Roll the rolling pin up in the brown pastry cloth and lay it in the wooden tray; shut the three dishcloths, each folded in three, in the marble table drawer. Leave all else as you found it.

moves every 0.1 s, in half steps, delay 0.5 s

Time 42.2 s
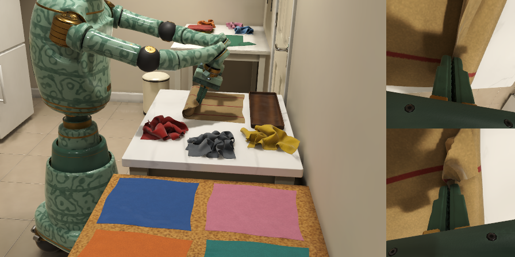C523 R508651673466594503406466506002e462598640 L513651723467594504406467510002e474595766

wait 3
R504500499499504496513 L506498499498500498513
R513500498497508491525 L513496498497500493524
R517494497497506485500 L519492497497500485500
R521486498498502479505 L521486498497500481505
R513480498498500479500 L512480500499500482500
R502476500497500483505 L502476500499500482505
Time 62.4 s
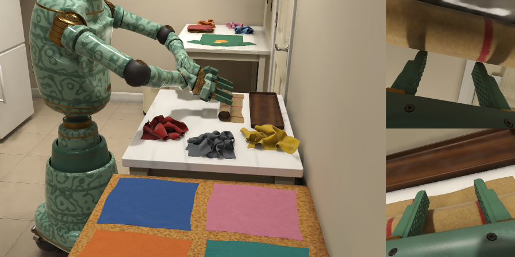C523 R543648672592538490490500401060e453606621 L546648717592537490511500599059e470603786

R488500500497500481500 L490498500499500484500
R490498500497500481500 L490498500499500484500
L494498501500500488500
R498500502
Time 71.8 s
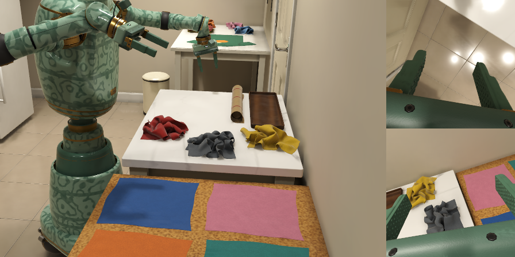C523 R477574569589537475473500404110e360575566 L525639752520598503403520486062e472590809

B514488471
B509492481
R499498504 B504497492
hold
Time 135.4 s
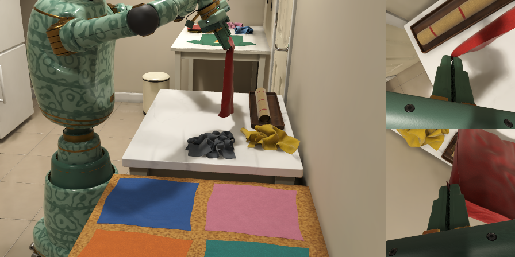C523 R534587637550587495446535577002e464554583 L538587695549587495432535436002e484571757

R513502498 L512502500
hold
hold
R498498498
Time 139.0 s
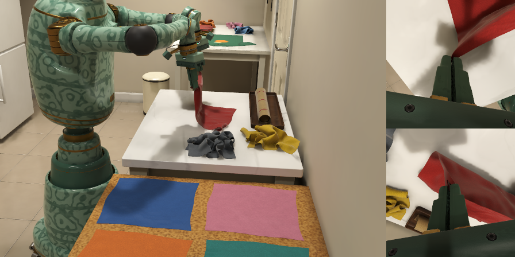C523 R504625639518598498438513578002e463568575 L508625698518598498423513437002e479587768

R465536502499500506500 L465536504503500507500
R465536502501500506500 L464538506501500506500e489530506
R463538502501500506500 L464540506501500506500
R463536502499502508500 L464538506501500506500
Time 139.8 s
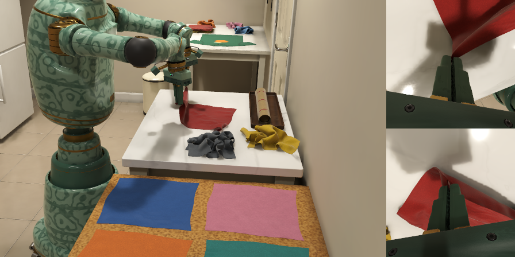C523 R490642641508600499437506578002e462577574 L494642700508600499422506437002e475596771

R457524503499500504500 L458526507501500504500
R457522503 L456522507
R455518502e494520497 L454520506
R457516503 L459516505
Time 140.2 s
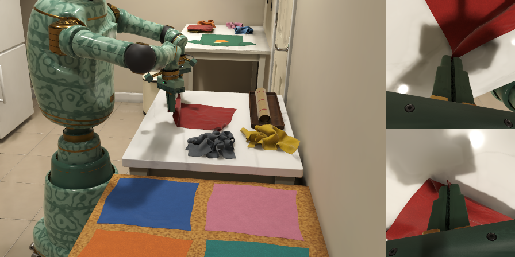C523 R482650642503600500437502578002e462582573 L486650701503600500422502437002e473601772

R461514503 L460512505
R467510502 L469510505
R475504502 L477506504e493512503
R486502500 L485502503
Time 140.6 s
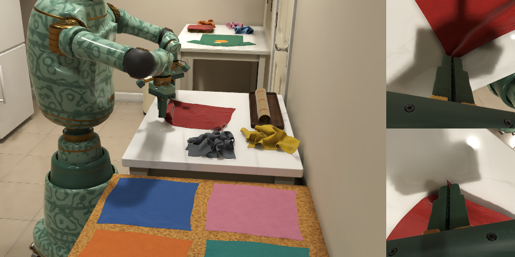C523 R473655643501600500437501578002e461585573 L477655702500600500422500437002e470604774

L493500503
hold
L500500502
R498498498 L500498502
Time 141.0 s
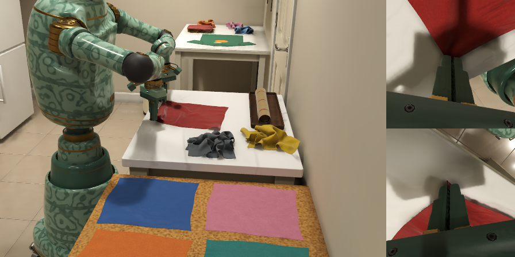C523 R465658644501600500437501578002e460588573 L470658702500600500422500437002e468606775

R502490498500500502500 L502490500500500502500
R506482499499500504500 L506480499501500504500
R511476498501502508500 L513472498501500506500
R513470496500502510500 L517466495501502508500
R517468497500502510500 L519464495502502511500
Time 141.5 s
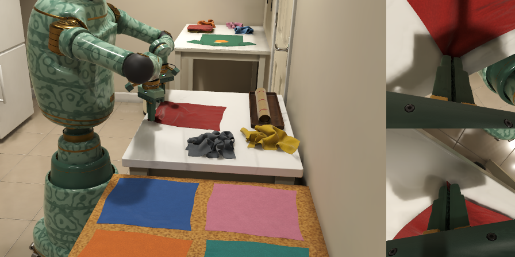C523 R463659644500600500437500578002e460589573 L468659703500600500422500437002e468608775

R519470497500502510500 L523464494502502513500
R521472496502502513500 L525466494502502513500
R523474494502502514500 L527468495502502513500
R526476492502502514500 L530474493502502514500
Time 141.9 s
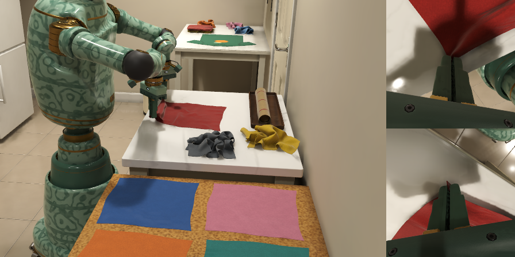C523 R465655643496600501438497578002e461586573 L470654702497600500422497437002e470605775

R528482493502502514500 L532482493502502514500
R530490493502502514500 L534490494503502515500
R530496493502502514500 L536494494503502515500
R530498491501502516500 L536498492503502515500e513500472
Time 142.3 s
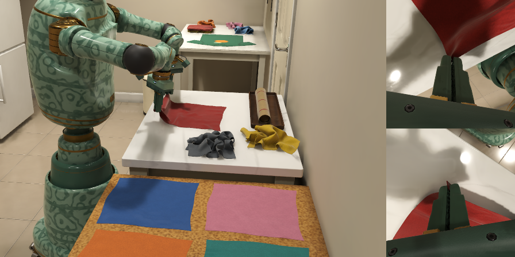C523 R470648643487599502440491579002e461582572 L475647701488599502422491439002e474598772

R532498493501502516500 L536498492502502514500
R532500493502502514500 L536500494501502516500
R530502493502502514500 L536500494503502515500
R528504493503502515500 L534504492503502515500
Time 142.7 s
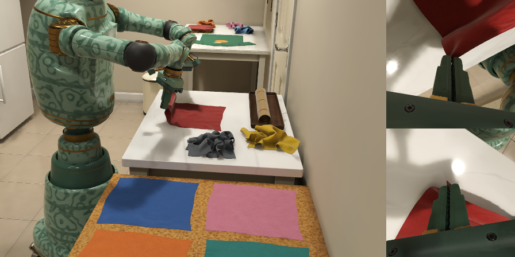C523 R476645641476597504442483580002e462579573 L483643699476597504422483440002e477594768

R528508493503502515500 L532510493502502514500
R526516492502502514500 L529518495502502513500
R525522494500502512500 L529522495504502513500
R523522494502502513500 L527526495504502513500
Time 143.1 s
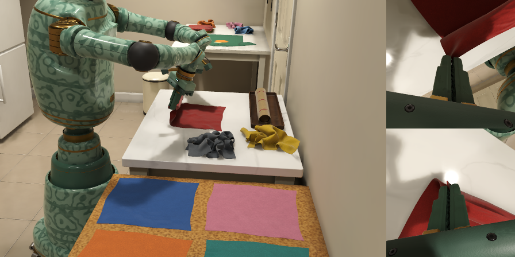C523 R484645640464593506446475580002e464580577 L491643697464593506424474440002e480594761

R521522494502502513500 L527526495502502511500
R521520494500502510500 L523526496503502509500
R517518497501502508500 L519524497503502509500
R511514498501502506500 L513520498501502506500
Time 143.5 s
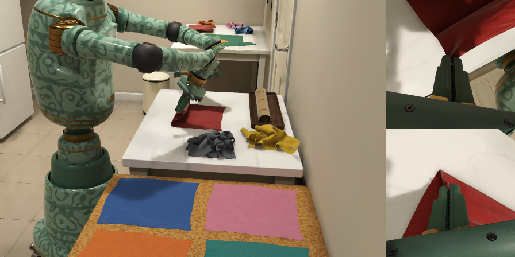C523 R490648638454588508451467580002e466582582 L499646696454588508426467441002e483593753

R507508497501500504500 L508514499502502502500
R502504498 L504506501502500500500
hold
hold
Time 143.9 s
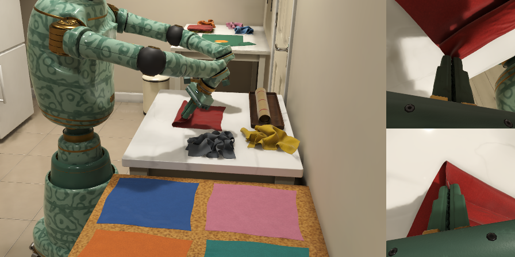C523 R495653637446583510455461581002e469587589 L504652694446583510429461441002e484595742

hold
R502500498498500498513 L502502500498502498513
R506502499499498496523 L506502499497504495523
R515498497502494490500 L514498500494508491500
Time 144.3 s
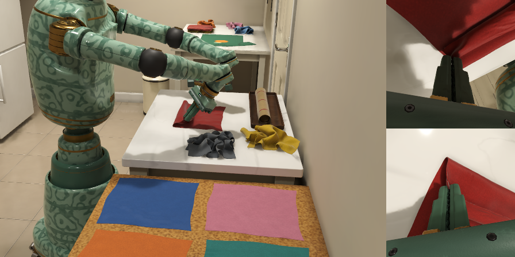C523 R496655636443582511457459580002e469589592 L506655694444582511430460441002e484596736

R523492494505488485500 L524492502490512486500
R523484494505482481500 L524484502489514484500
R519480495506480479505 L520480501489516482505
R517478497506480477500 L518480499487518481500
R517478497506478477500 L516478499487520481500e496508522
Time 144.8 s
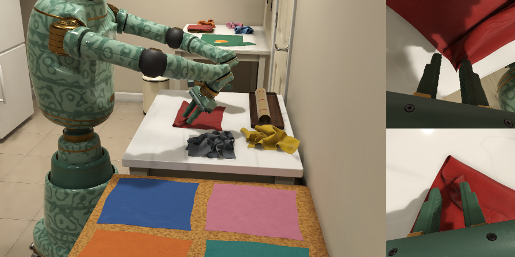C523 R497655636445583510455461580025e469589592 L507655694445583511428460443025e484597736

R517480497504478478500 L514480498489520484500
R519482495503476480500 L516484499491520484500
R521484494503476482500 L517484497493520483500
R520486491501476482500 L513484494493520483500
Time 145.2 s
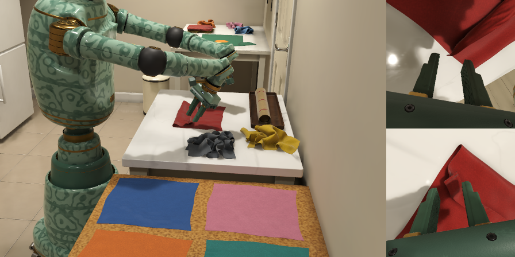C523 R502652635456589507441465573030e469587590 L512652694457590509418465454030e484596740

R520486489501476482500 L512486492493520483500
R522486488501476482500 L514486492493520483500
R525486486501476482500 L514486490495522483500
R523488486499476482500 L513486486495522483500
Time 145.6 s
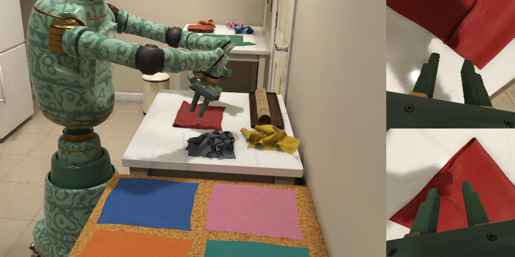C523 R506648634470595504424474559030e468585586 L516648694470595506408473470030e483598744

R522488488501478482500 L509490485495520485500
R521490487501480484500 L508492487494516487500
R516492491500484488500 L508492491496512489500
R512494492501490492500 L503494492497508491500
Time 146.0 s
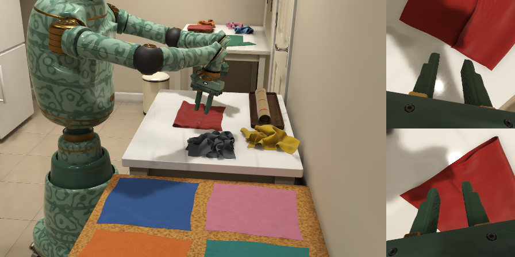C523 R511645632483599501412484544030e467584583 L519645692484599504402485486030e482599746

R505496497501494496500 L501498496499504496500
hold
hold
hold
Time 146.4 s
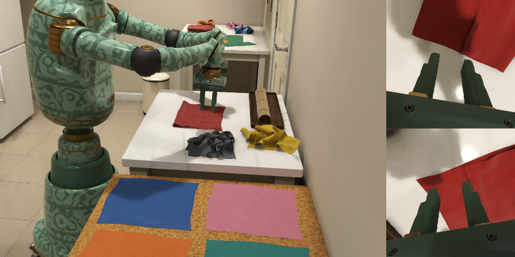C523 R517643629496600499404496528030e465585580 L522643690496600502400496501030e482601746

R502500500500494500500 L504498499500508500500
R508500501500486500500 L508500499500516500500
R512502502500478500500 L513502498500522500500
R514504500500472500500 L516504499500526500500
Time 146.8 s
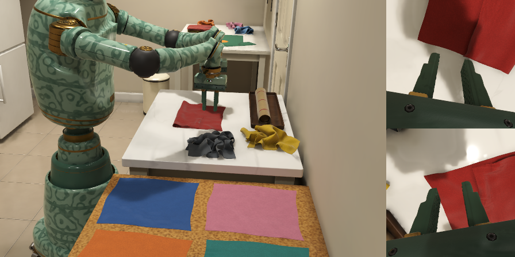C523 R518642627500600500403500523030e465585579 L523642689500600500400500505030e481602746

R514506500500470498500 L517506497500530500500
R514508502500470498500 L517508497500530500500
R512510502500468500500 L516510499500530500500
R510512500500470500500 L513512498498530500500
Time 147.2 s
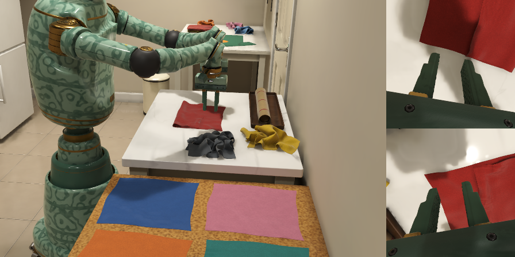C523 R519642628500600499402500517030e465586580 L524642688500600500401500511030e481602745

R510514500500470498500 L510514500500528498500
R510514502500470498500 L510514500500528498500e495516485
R508518501500470500500 L511516498500530500500
R506518501500470500500 L508518499500530500500
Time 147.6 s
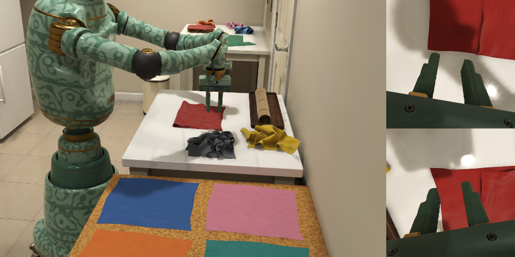C523 R522644628500600500400500495030e466588583 L528644688500600500405500533030e481603742

R504520501500470500500 L506520499500530500500
R504520501500470498500 L504520499500530500500
R504522501500470498500 L502522500500530498500
R502524500500472500500 L502522500500526498500
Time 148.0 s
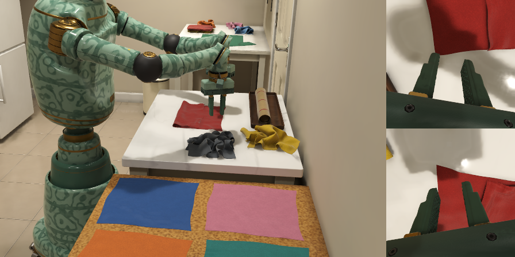C523 R525647628500600500404500472030e466591585 L531647687500600500415500553030e481606738

R500524500500482500500 L500524500500518500500
R498524500500490498500 L498524500500510500500
R498522502 L498522500
R500516500 L500516500
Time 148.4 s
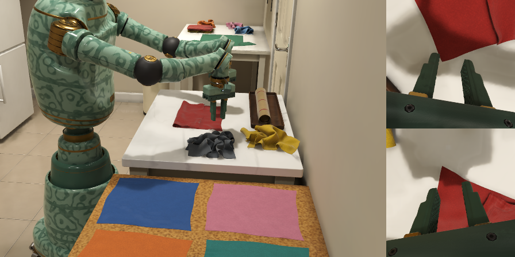C523 R526652628500600500413500450030e466595587 L532652687499600500430500571030e480608736

L500508500
L498502500
hold
hold
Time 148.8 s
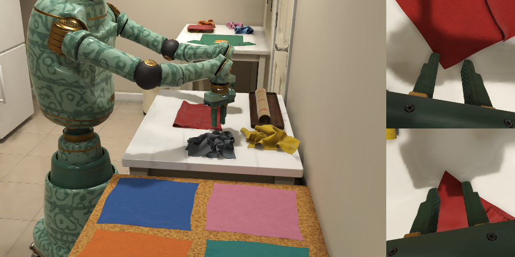C523 R526658628500600500422501437030e466598588 L533657687500600500441500581030e479610735

R500500500
R500502500 L500502500
R498504502 L500504500
R498504502 L498504500
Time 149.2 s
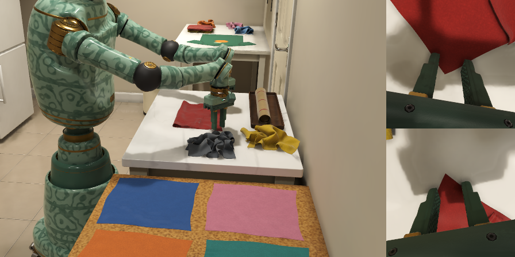C523 R526660628501600501422501437030e465599589 L533660687500600500441500581030e478611734

R498504500 L498504502
R500504500 L500506502
R500504500 L500506500
hold
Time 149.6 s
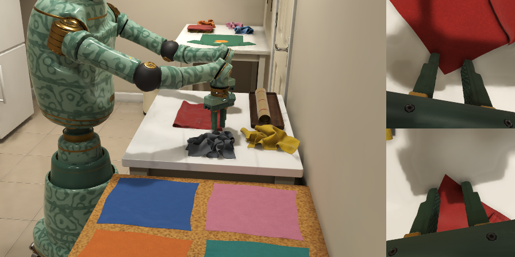C523 R527660628501600501422501437030e465600589 L533660687500600500441500581030e478611734

R500504500
hold
hold
R500504500500500500496 L500504500500500500496
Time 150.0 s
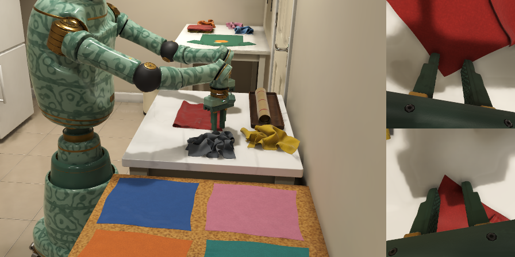C523 R526661628501600500422501437030e465600589 L533661687500600500441500581030e478611734

R500504502 L500504498
R499504504500500500496 L498506498500500500495
L499506496
R499504504500500500495 L499504496500500500496
hold
R499506504500500500496 L498506498500500500495
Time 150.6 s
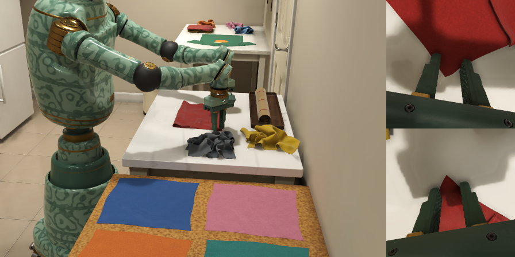C523 R526661628501600500422501437026e465600590 L533661687500600500442501581026e478611734

R501504504 L499504496
R499504504500500500496 L499504496500500502497
R499506504 L499506496
R499506504500500500497 L499506496500500500497
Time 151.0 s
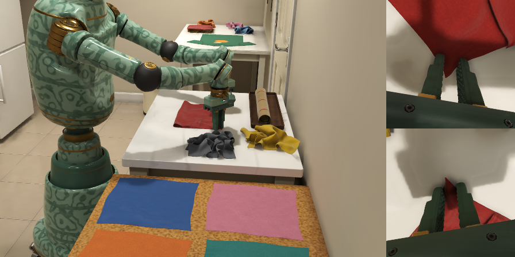C523 R526661629500600500422500437017e466600590 L533661686501600500442501581018e478611734

R499504504 L499504496
R499504504 L499504496500500500495
R501506504 L499506496
R499506504 L499506496
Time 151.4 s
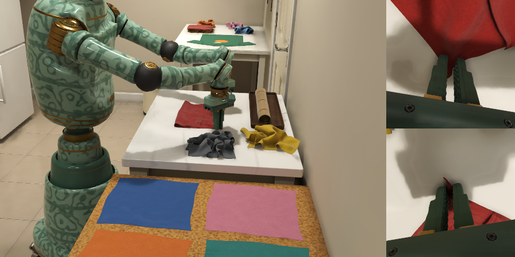C523 R527661630501600500422501437009e466600591 L533661686500600499442500581010e478611733

R500504502
hold
hold
L500496500
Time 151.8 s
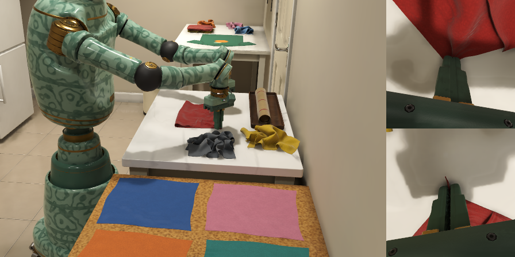C523 R527661630501600500422500437003e466600591 L533661685500600500442501581000e478611733

L498490500
L498486500
L498486500
L500490500
hold
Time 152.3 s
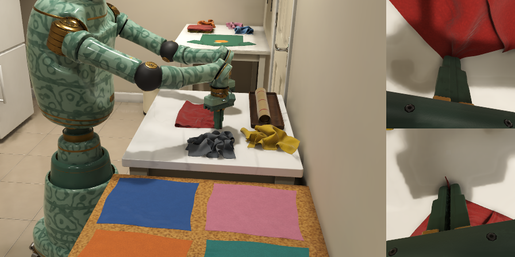C523 R527661630501600500422501437003e466600591 L533661685500600500442501581000e478611732

hold
hold
hold
L498500500500492500510
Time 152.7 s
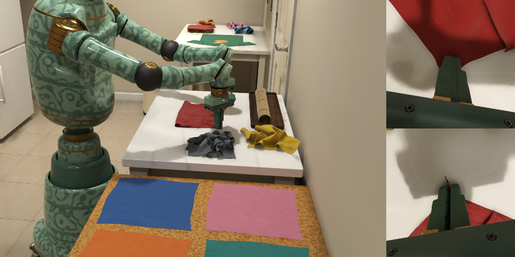C523 R527661631500600500422501437003e466600591 L532658685500600500442501581000e478610733

L498500500500484500500
L498500500500478500500
L498498502500472500505
L498498502500470500500
L498498502500470500506
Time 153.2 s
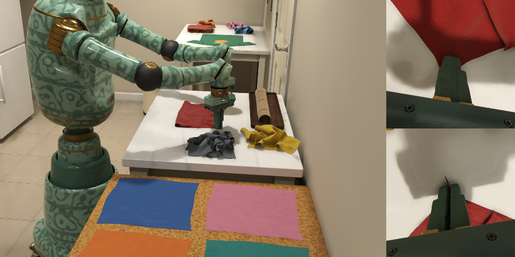C523 R527661631500600500422501437003e466600591 L532658685500600499441501581002e478610733

L498500502502470500500
L500500502502470500506
L500498500500470500500
L500500500500470500503
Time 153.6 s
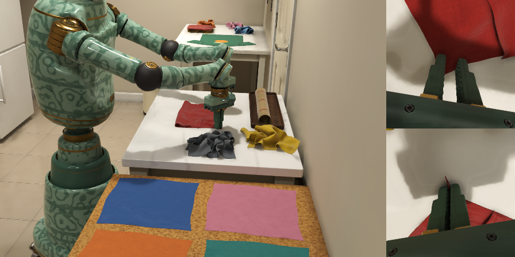C523 R527661631500600500422501437003e466600591 L532658685500600500427501568015e478610733

L500500502500470500500
L500502502500470500500
L500506502500472500500
L500508500500476500500
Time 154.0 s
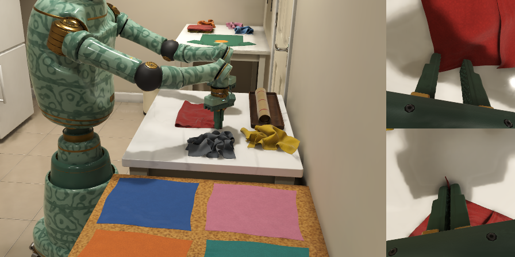C523 R527661631500600500422501437003e466600591 L532658685500600500413500549027e478610733

L500508500500482500500
L500506500500488500500
hold
L498500500500498500500
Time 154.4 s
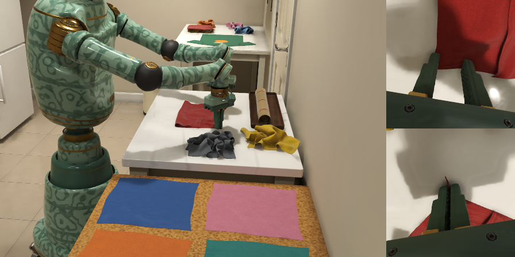C523 R527661631500600500422501437003e466600591 L532658685500600500404500528030e478610734

hold
L500500502
hold
hold
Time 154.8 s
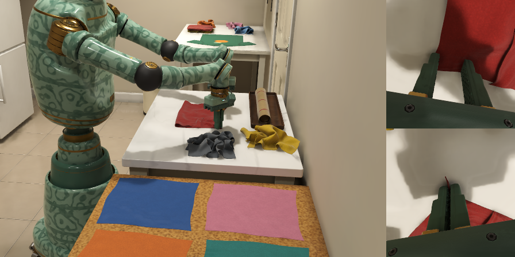C523 R527661631500600500422500437003e466600591 L532660685500600500401500516030e478611733

L500500500
L500502500
L500506500
L500506500
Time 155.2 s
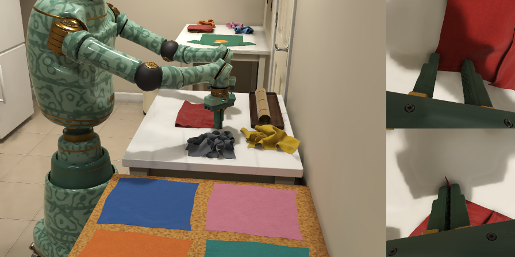C523 R527661631500600500422501437003e466600591 L532660685500600500401500515030e478611733

L500504500
L500506500
hold
hold
L498506500500500500496
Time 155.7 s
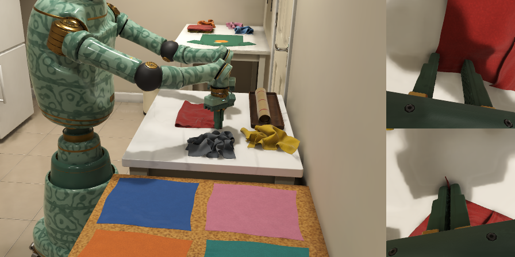C523 R527661631500600500422501437003e466600591 L532661686500600500401500515030e478611733

L496506499
L496504501500500500495
L494506501
L494506501500500500496
L494506501
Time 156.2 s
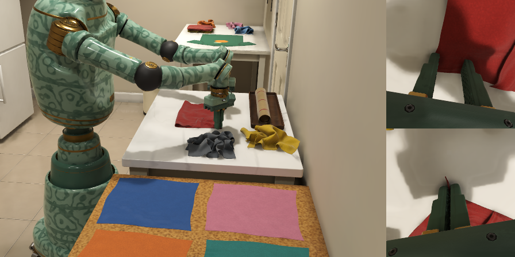C523 R527661631501600500422501437003e466600591 L532661686500600500401500515030e478611733

L496504501500500500496
L494506501
L494506501500500502496
L494506501
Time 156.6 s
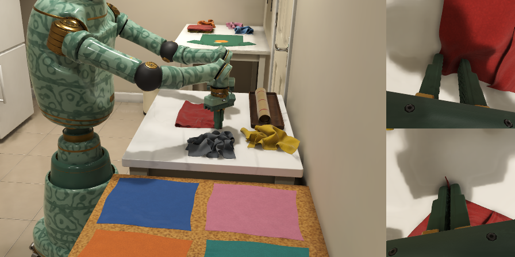C523 R527661631501600500422501437003e466600591 L531661685500600500401500516021e478612734

L494506501502500500497
L493506503
L494506501
L494506501
